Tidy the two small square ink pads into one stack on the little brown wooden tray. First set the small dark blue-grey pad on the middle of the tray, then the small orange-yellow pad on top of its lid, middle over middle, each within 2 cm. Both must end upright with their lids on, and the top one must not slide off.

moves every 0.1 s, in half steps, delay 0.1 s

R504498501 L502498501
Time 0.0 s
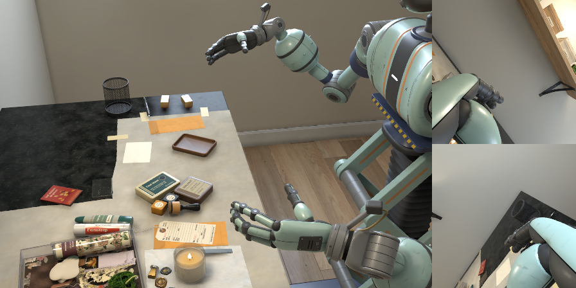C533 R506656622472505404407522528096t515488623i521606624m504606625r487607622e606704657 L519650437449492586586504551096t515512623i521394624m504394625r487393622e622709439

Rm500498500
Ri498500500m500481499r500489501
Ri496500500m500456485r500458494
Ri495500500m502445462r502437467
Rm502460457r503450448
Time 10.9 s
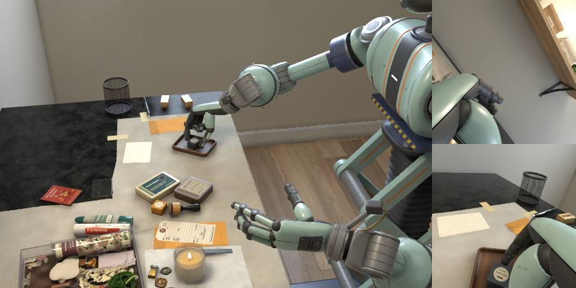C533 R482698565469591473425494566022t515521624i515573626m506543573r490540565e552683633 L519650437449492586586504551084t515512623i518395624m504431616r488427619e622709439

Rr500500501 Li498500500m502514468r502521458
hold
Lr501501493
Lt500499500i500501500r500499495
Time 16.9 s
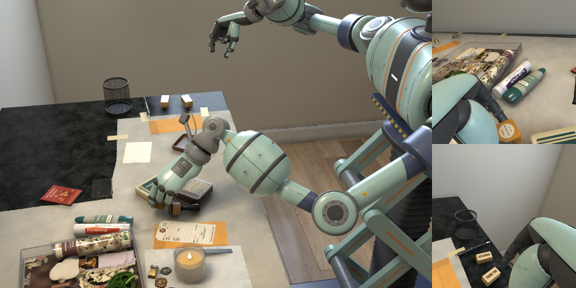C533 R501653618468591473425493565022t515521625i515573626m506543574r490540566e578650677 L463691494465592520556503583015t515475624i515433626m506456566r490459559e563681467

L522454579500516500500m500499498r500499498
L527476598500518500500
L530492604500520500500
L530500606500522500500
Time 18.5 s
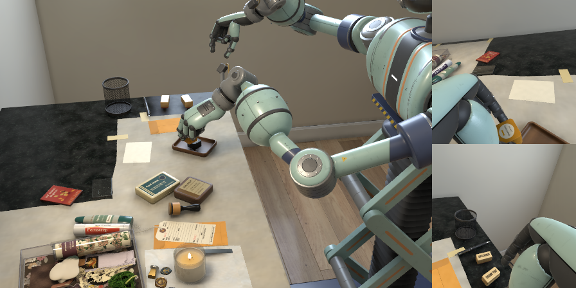C533 R501653618468591473425493565022t515521625i515573626m506543574r490540566e577651677 L479687555475592531583503556016t514475624i515433625m506455562r490457556e555671487

L512504532500490500500e491476531
L515512537500490500500e492476533
L515520535500490500500e496482532
L510520522e498488523
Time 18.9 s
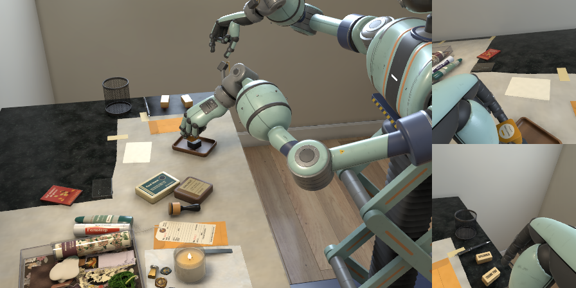C533 R501653618468591473425493565022t515521625i515573626m506543574r490540566e577650677 L481689561473592530579503561016t514475624i515433625m506455562r490457556e553666493

L504516509t501492498i501507498e498492509
L502510501t500497500i500502500e497492503
L504504499t500501500i500499500e498494500
L504500499e499494502
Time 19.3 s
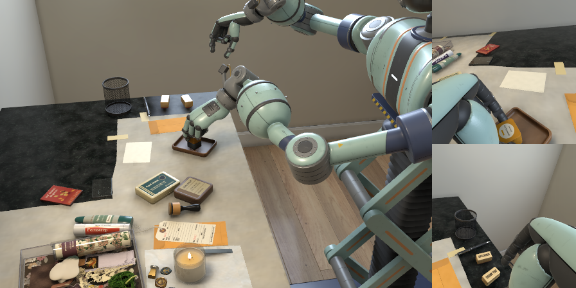C533 R501653618468591473425493565022t515521625i515573626m506543574r490540566e577650677 L481693563473592529578503563017t514476624i515432625m506455562r490457556e553664493

Lt500501500
Lt500501500i500499500
Lt500503500i500497500
Lt500507500i500492500m500501503r500501503
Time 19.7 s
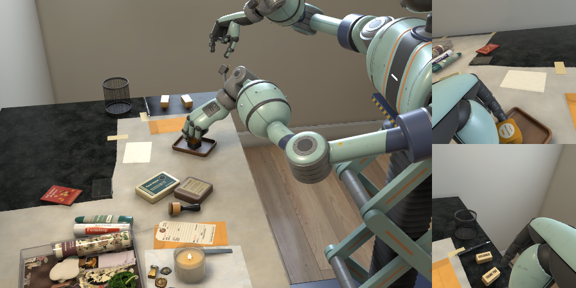C533 R501653618468591473425493565022t515521625i515573626m506543574r490540566e577650677 L481693563473592529578503563020t514477624i515431625m506455562r490457556e553664492

L504496499t500502500i500497500m500501506r500501505
L504486499t501503500i500496500r500503506e497488503
L504470499t501502500m500500506r500502506e492472502
L506450499501500504500t501506500i500495500m500500505r500501505e488452493
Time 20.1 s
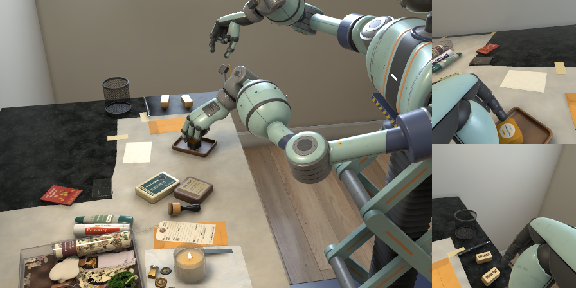C533 R501653618468591473425493565022t515521625i515573626m506543574r490540566e578650677 L481691563473592529578503563026t515482624i515425625m506456568r490460562e552661492

L511434495504500509500t500508500i500492500m500501505e485436481
L528424487507500513500t500510500i500490500e491448463
L544420477508500515500t500511500i500489500r500500501e497468453
L549428473508500517500t500512500i500489500m500500501e501482452
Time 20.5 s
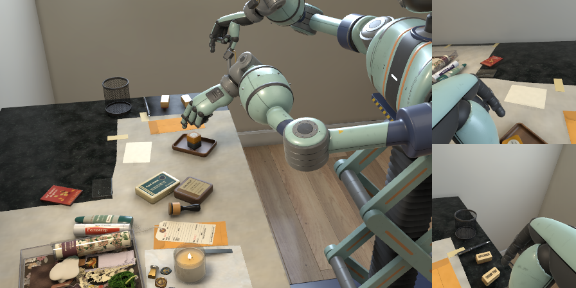C533 R501653618468591473425493565022t515521625i515573626m506543574r490540566e577650677 L485676561466588533577507563040t515491624i515415626m506457574r490460565e550649484

L548438476508500515500t500510500i500491500
L537454483504500509500t500505500
L524472490t500502500
hold
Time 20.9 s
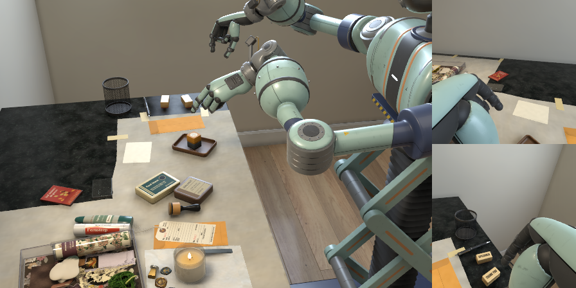C533 R501653618468591473425493565022t515521625i515573626m506543574r490540566e577650677 L493665557458583537577511563056t515502624i515405626m506457574r490460566e550647477

L504496499
hold
hold
hold
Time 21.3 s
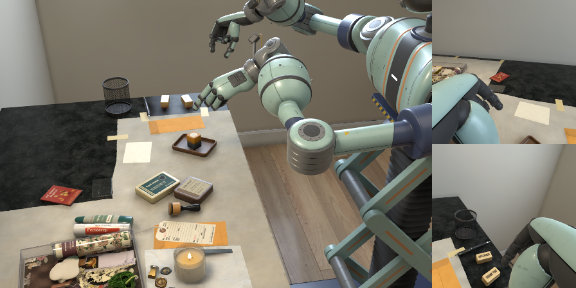C533 R501653618468591473425493565022t515521625i515573626m506543574r490540566e577650677 L494664556458583537577511563057t515503624i515405626m506457574r490460566e550647477

hold
hold
hold
hold
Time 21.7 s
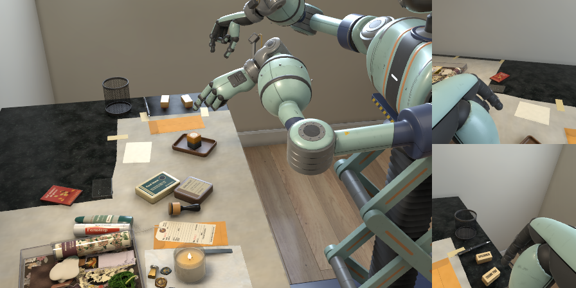C533 R501653618468591473425493565022t515521625i515573626m506543574r490540566e577650677 L494664556458583536577511563057t515503624i515405626m506457574r490460566e550647477

hold
hold
hold
hold
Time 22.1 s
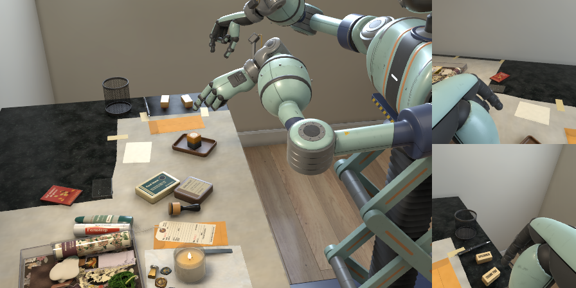C533 R501653618468591473425493565022t515521625i515573626m506543574r490540566e577650677 L494664556458583536577511563057t515503624i515405626m506457574r490460566e550647477

hold
hold
hold
hold
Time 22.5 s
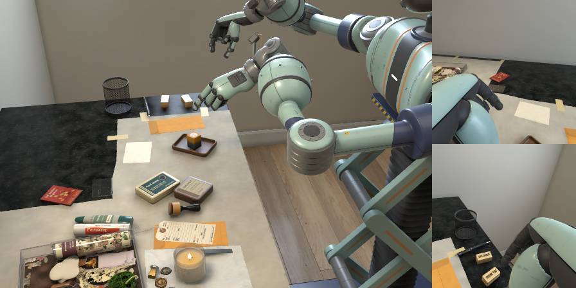C533 R501653618468591473425493565022t515521625i515573626m506543574r490540566e577650677 L494664556458583536577511563057t515503624i515405626m506457574r490460566e550647477

done
